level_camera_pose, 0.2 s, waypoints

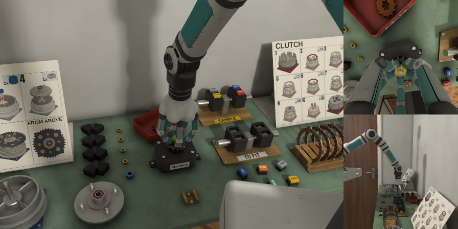R 37 567 632, 0 100 1, 64 0 -77, 23, tips 0 -20 146, 17 -6 147, 11 15 146, -12 16 146, -20 -6 147. Base. Camera 664, 2 61 79, 100 -4 0
R509642408500600501564500423023t500500500i500500500m500500500r500500500l500500500 B500500500

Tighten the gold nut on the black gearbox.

R509642408500600500564500423010t500499500i501500500m500501500r500501500l499500500
